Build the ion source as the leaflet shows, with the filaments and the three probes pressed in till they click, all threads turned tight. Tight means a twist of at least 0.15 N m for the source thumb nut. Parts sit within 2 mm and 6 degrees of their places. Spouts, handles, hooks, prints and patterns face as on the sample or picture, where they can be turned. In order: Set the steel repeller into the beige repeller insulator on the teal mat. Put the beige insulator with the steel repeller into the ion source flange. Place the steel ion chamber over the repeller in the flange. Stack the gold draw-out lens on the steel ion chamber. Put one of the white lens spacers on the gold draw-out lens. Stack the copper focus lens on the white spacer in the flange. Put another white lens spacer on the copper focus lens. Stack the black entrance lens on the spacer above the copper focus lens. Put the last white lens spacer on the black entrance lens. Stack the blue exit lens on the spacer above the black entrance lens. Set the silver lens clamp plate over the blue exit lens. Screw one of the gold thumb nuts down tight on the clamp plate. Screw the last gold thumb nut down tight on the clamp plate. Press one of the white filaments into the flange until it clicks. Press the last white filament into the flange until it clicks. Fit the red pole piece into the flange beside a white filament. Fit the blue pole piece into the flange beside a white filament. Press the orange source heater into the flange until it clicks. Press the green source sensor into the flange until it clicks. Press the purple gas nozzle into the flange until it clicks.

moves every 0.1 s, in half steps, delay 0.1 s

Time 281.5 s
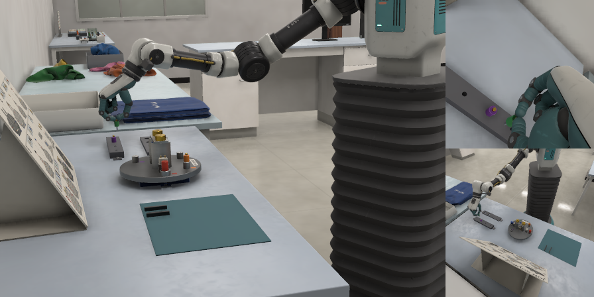C514 R420584658500600500406500466000t518537606i520553608m507545563r490543556l478542551e521545686

R578488407500526500500t501508495i501492495
R578490407499524498500t501510494i501491494
R578488407499524498500i501490494
R579490409500526500500t501512494i501489493
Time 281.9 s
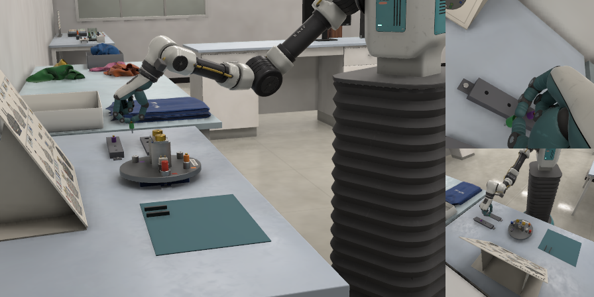C514 R434582641500600500402500482000t518537606i520553609m507545563r490543556l478542551e529556679

R578488407502526499500t502511494
R576488408502524499500
R576488408502524499500
R576490408500524500500
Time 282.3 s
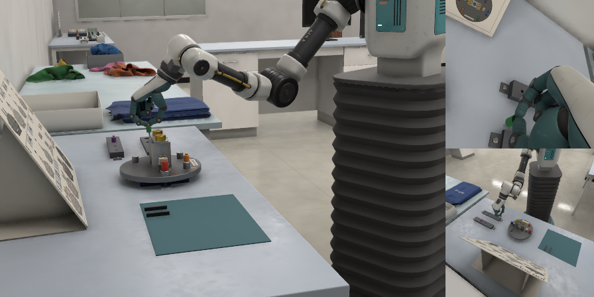C514 R450581621500600500400500502000t517537606i520553609m507545563r490543556l478542551e538562661

R577490410500524500500
R577490410500526500500
R575490411500526500500t502508495i501492494
R562500424500520500500t502507496i501493495
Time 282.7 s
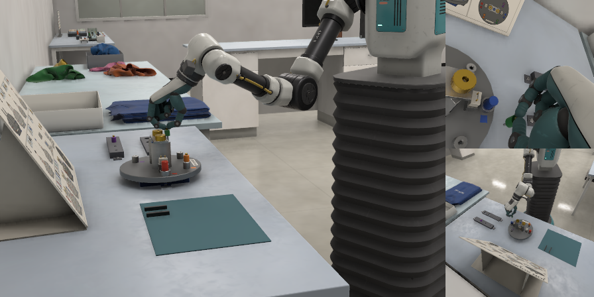C514 R465580603500600500402500519000t517537606i520552609m507545563r490543556l478542551e549562643

R542518449500512500500t502506497i501494496
R523526477502506499500t502507496i501493496
Rt501506497i500495497
R503502498
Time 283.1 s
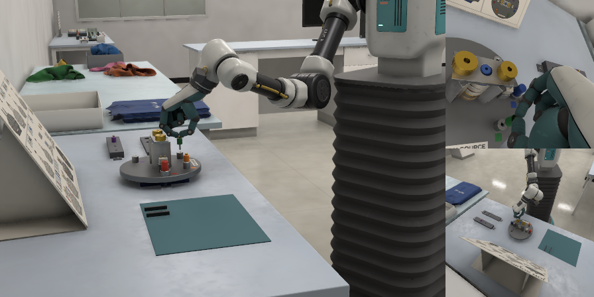C514 R472582594500600501404500526000t518537607i520552609m507545563r490543556l478542551e556561633

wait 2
R503496501
hold
R501498502
R501504502504500500500
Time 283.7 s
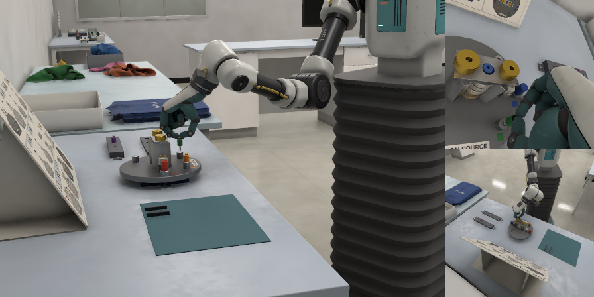C514 R472583594500600501404500526000t518537607i519552609m507545563r490543556l478542551e556561633

R501508502507500500500
R502510499
R502510499
R504512500
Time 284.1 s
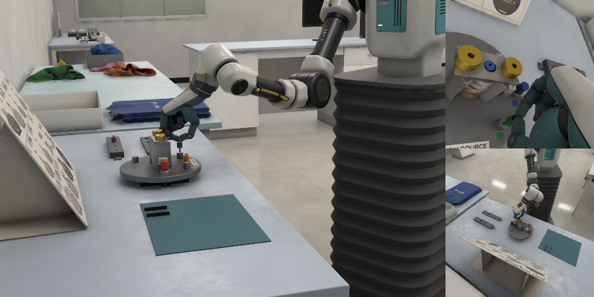C514 R472585594500600504404499526000t518537607i519552609m507545563r490543556l478542551e556560633

R505512501t501507496i501494496
Rt501508496i501493496
Rt501509495i502492495
Rt501510495i502491495
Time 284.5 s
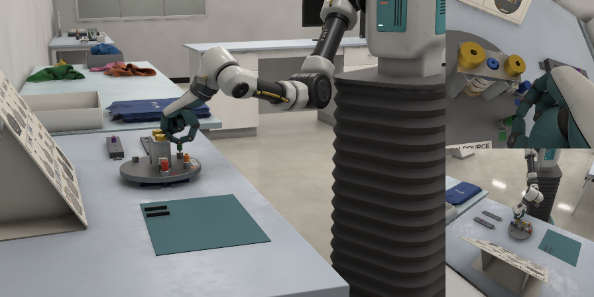C514 R472586594500600504404499526000t518537606i519553608m507545563r490543556l478542551e557561633

Rt501511494i501490494
R504504502t501512493i500489493
R505510501
R507516503
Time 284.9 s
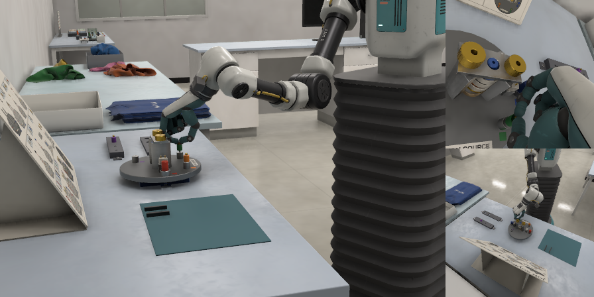C514 R472586594500600504404499526000t518537606i521552608m507545563r490543556l478542551e557561633

R508522502
R507526503
R507532503
R508534502
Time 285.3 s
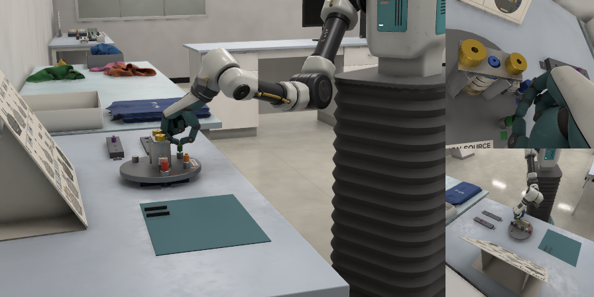C514 R472587595499600503404498527000t517537606i520553607m507545563r490543556l478542551e557561634

R510534501t502511495
R511538503
R511540503
hold
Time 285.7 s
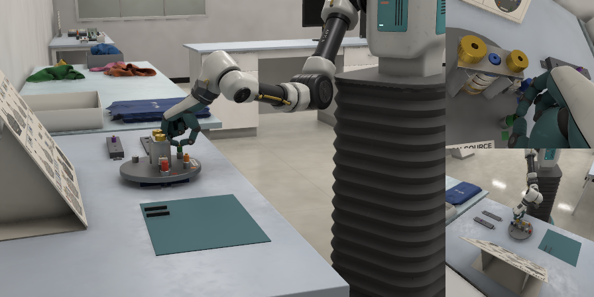C514 R472589595498600503404498527000t517537604i520553606m507545563r490543556l478542551e557562634

hold
hold
R509526499
R506514499
R505502497
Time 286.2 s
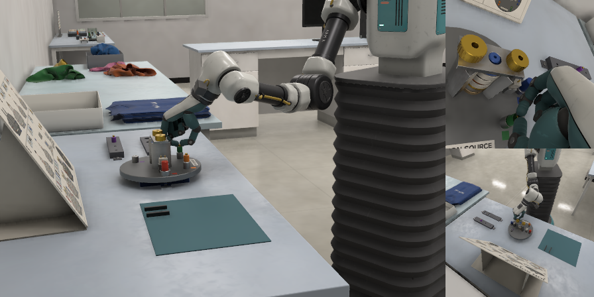C514 R472589595499600503404498527000t517537604i520553606m507545563r490543556l478542551e557562634

R504494495
R504490495
R504488495
R505488497
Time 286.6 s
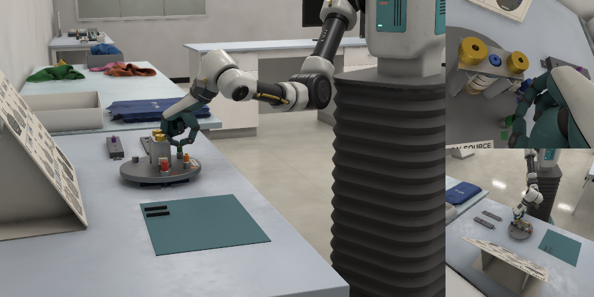C514 R472588595501600504404499527000t517537606i520553608m507545563r490543556l478542551e557561634

hold
hold
Rt502512493i502488492
hold
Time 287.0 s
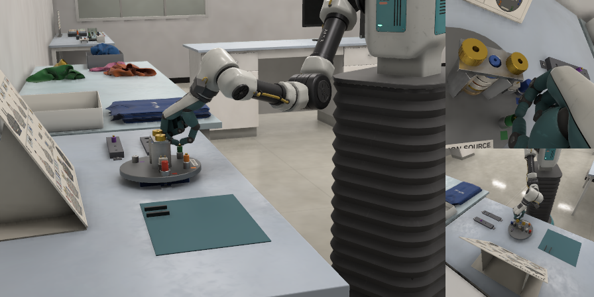C514 R472587594500600504404499526000t517538607i520553609m507545563r490543556l478542551e557561633

Rt501506497i501494496
Rt501500500i501500500
Rt500497500i500502500
Rt500495500i500504500
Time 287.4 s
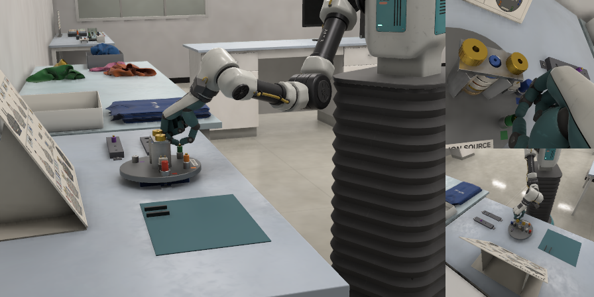C514 R472587594500600504404499526000t517538607i520553609m507545563r490543556l478542551e557561633

Rt500494500i499509499m500499503r500499502l500499501
Rt500498500i499507499m500499507r500496504l501498505
Rt501500500m500498507r500499505l500499503
Rm499500506r500499503l501498503
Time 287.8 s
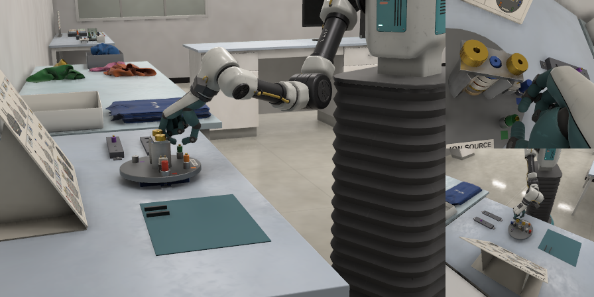C514 R472587594500600504404499526005t517533607i518561608m507544568r490541559l479540554e557561633

Rm499500505r500501504l501498503
Ri500499500
R503490501m500500502r500501503l500500502
R503480501r500500502
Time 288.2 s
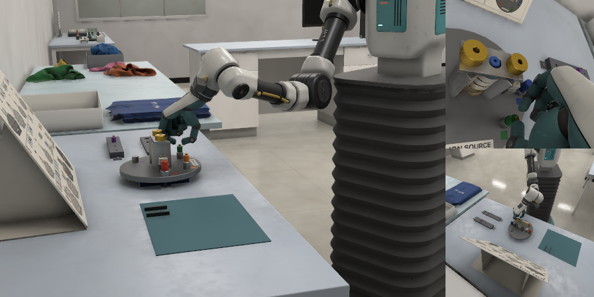C514 R472587594500600504404499526004t518533607i518561608m506543573r490541563l479538558e557561633

R495468508500498500500l500500501
R483460522498494501500r500499501l500500501
R461466544498490501500r500499501
R441486565498486501500
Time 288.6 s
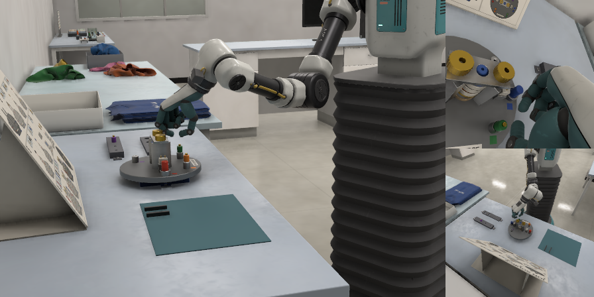C514 R470581597500600503403499524004t518533607i518561608m506543574r490541565l479539559e555560634

R429502580500486500500
R425510584497486499500
R425508584497486499500
R426508586498486501500
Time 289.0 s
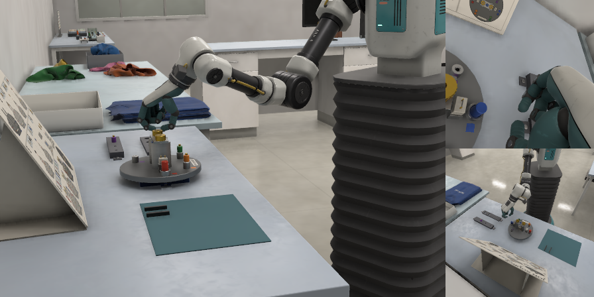C514 R456582612500600502401500515004t518533607i518561608m506543574r490540566l478539559e545561646

R426508586498486501500
R425508584498486501500
R423508585498486501500
R425508584498488501500
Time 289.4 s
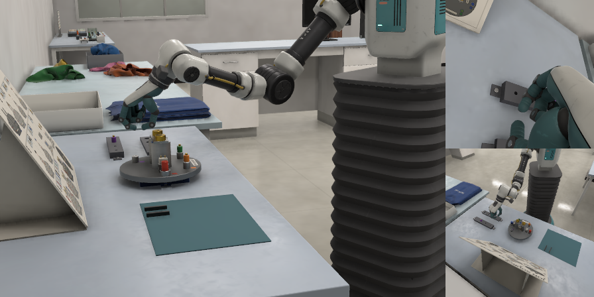C514 R441585628500600501400500505004t518533607i518561608m506543574r490540566l478539559e535559661

R425508584498488501500
R425508584498486501500
R430506579498486501500
R442506567498490501500
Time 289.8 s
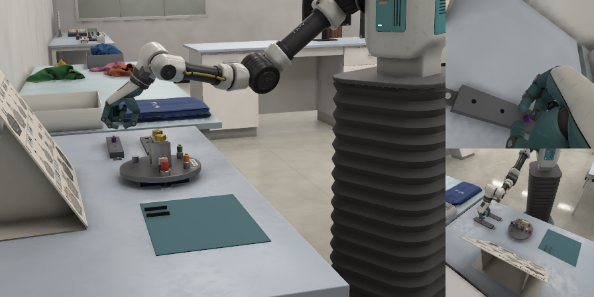C514 R426587645501600500400501496004t518533607i518561608m506543574r490540566l478539559e526553671

R460502547499494503500
R484498524
R499496505
hold
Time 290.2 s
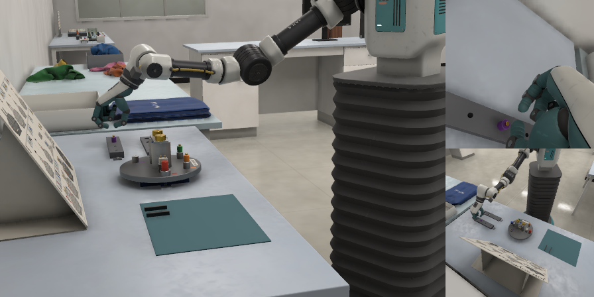C514 R419588652500600500400500492004t518533607i518561608m506543574r490540566l478539559e521547674

R504494500500500500500
R504496500
hold
R503498501
R504504500
R508512498
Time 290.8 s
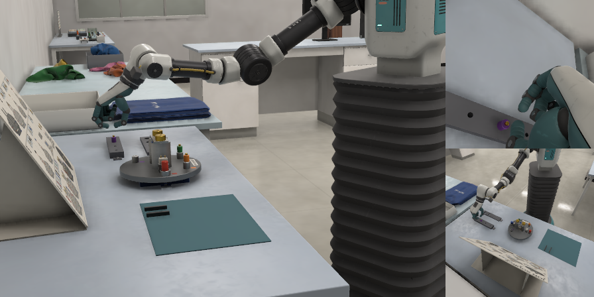C514 R419588653500600500400500492004t518533607i518561608m506543574r490540566l478539559e521547675

R508520498
R506520499
R504518500
R504516500
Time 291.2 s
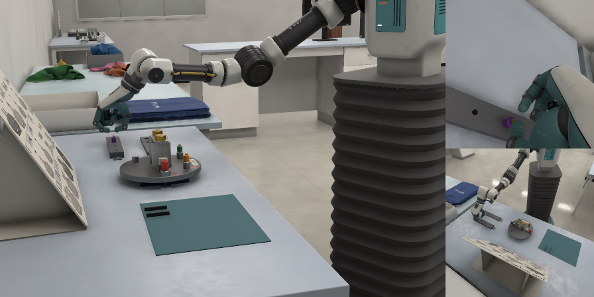C514 R419592652500600500400500492004t518533607i518561608m506543574r490540566l478539559e522548674

hold
R504502500
R503496501
hold
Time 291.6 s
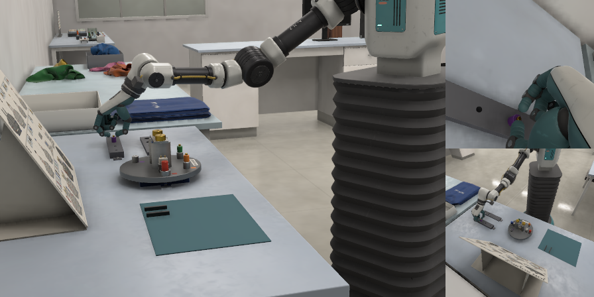C514 R419595652500600500400500492004t518533607i518561608m506543574r490540566l478539559e522548674

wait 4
R503496501
hold
hold
hold
Rt500504500i500495500
hold
Ri501495500
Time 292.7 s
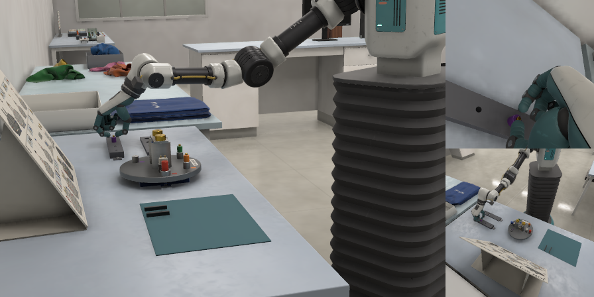C514 R419595652500600500400500492002t518534607i518560608m506543574r490540566l478539559e522548673

Rt500502500i501495500
Ri501495500
Rt500498499i500499499
R503496501t500501497i500498497m500500499r500500499l501501499
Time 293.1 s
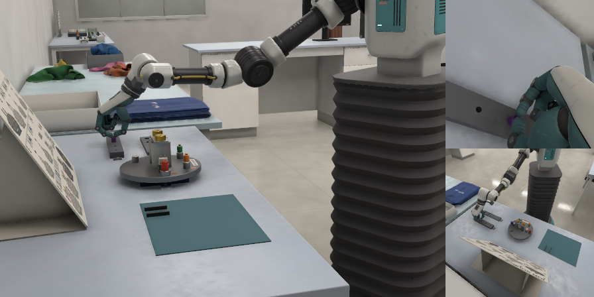C514 R419595652500600500400500492000t518537607i519554608m506543574r490540566l478539559e522548673

Rm500500497r500500498l501501498
Rt500504499i500496499r500500497
Rm500500497r500500497l500500498
Rt501505498i501495498m500500497r500500497l500500498
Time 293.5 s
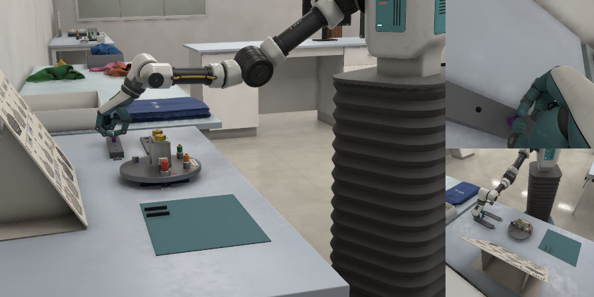C514 R419595652500600500400500492000t518537605i519553607m506543571r490540564l479540557e522548673

R503494501m500500497r500500497l500500498
R503492501m500500497r500500497l501501498
R503490501m500500497r500500497l501501498
R504484500
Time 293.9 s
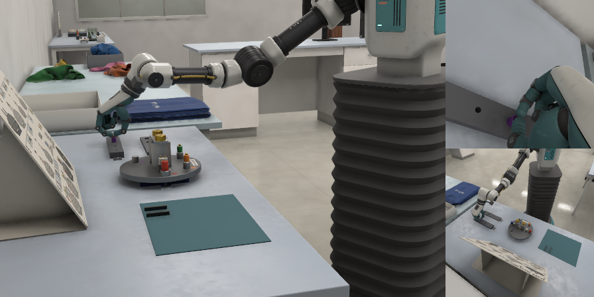C514 R419595652500600500400500492000t518537606i519553608m506543568r490540560l479540555e522548673

R504480500m500500497r500501498l500500498
R504476500
R503476501
R503472501500496500500m500501499r499501499l500501499
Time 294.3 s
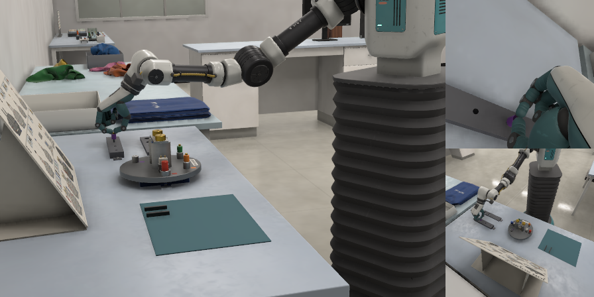C514 R419592652500600500400500492000t518537606i519553608m506543564r491541558l479540552e522547674

R504466500500492500500
R509462483500484500500
R521464457500474500500t500505498m500501499r500501499
R531472428500464500500
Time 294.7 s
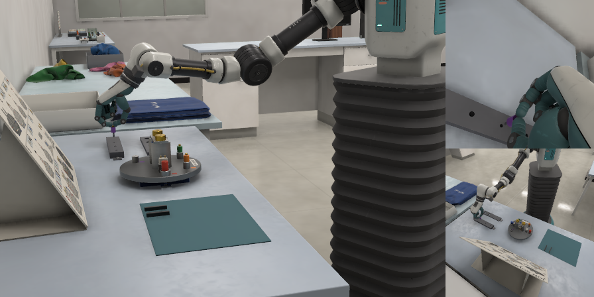C514 R419587652500600500401500487000t518537606i519553608m506544563r490542557l478541551e521547676

R538480412500458500500
R541486404500458500500
R541486401500458500500
R541486401500458500500
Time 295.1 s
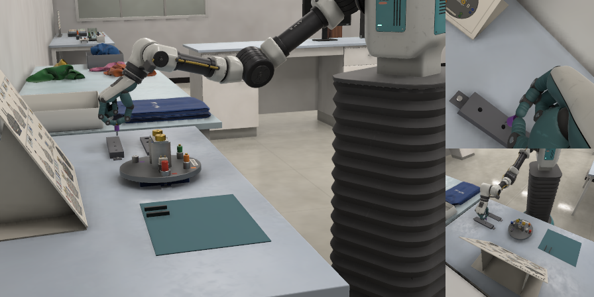C514 R424583638500600500406500466000t518537606i519553608m506545562r490542556l478541551e522548671

R541486404498458501500
R542488405499458498500
R541486404499458498500
R541486401500458500500
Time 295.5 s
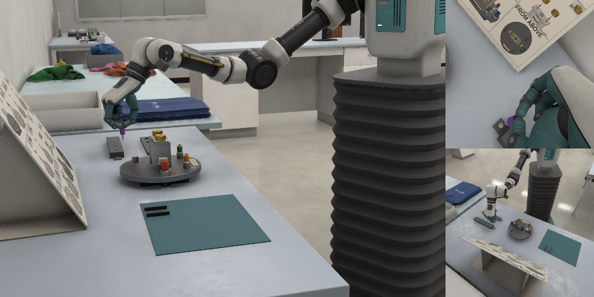C514 R433582617500600500421500438000t518537606i519553608m506545562r490542556l478541551e524548662

R541488401498458501500
R541488404498458501500
R540488407500458500500
R535498421500466500500
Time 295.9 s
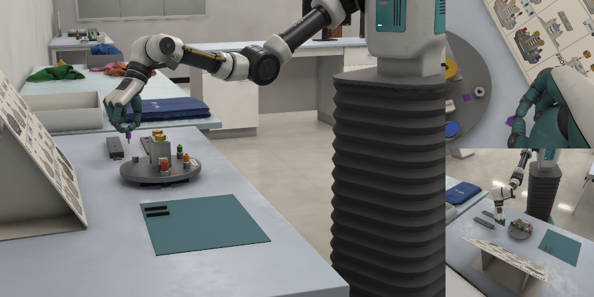C514 R439580601500600500439500421000t518537606i519553608m506545562r490542556l478541551e524544650

R526516445500478500500
R514524473500488500500
R508514490
hold
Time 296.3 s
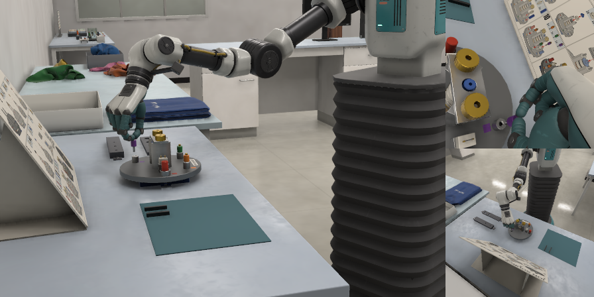C514 R445583586500600500457501410000t518537606i519553608m506545562r490542556l478541551e525538643

hold
hold
R503502501501502502500
R504508500504502502500
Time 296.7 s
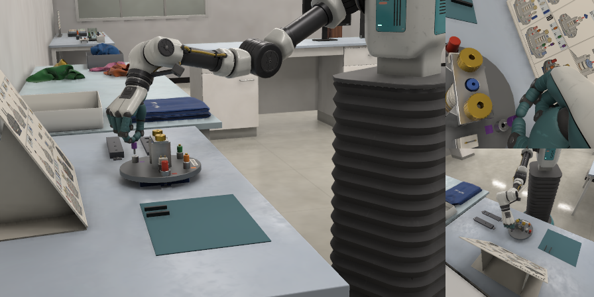C514 R445583586500600500457500410000t518537606i519553608m506545562r490542556l478541551e525539642

R505512501
R504510500
R504510502
R505512501t500506497i501494497
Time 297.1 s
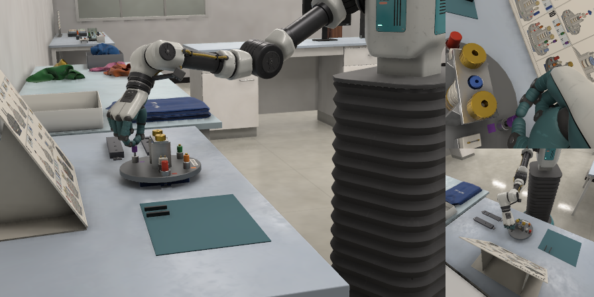C514 R445585586499600502457501410000t518537606i519553608m506545562r490542556l478541551e525539642

Rt500507497
R505510501t501508496i502492496
Rt501509496i502491495
Rt501510495i500491494
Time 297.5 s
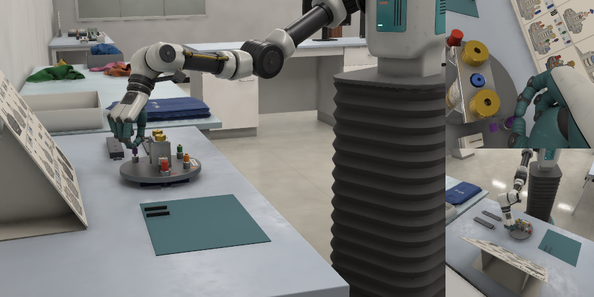C514 R445587586499600502457501410000t518537606i522552608m506545562r490542556l478541551e526539642

Rt501511494i499490493
R505506501
R507512503
R507518503
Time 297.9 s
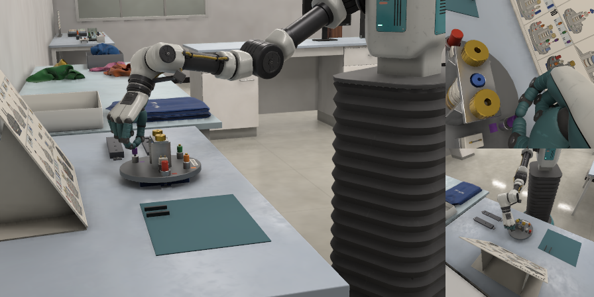C514 R445587586499600502457501410000t517537606i520553608m506545562r490542556l478541551e526539642

R508524505
R509530504
R510534506
R511538507
